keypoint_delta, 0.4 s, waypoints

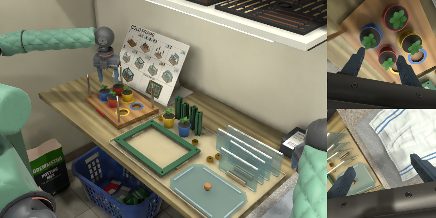R 378 672 675, 15 94 31, 39 23 -89, 110. L -252 786 1441, 1 100 1, 98 -1 -20, 63. Base. Camera 920, 0 55 84, 100 0 0

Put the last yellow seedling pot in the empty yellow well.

R501501500 L553475466486500465516501531 B500500500
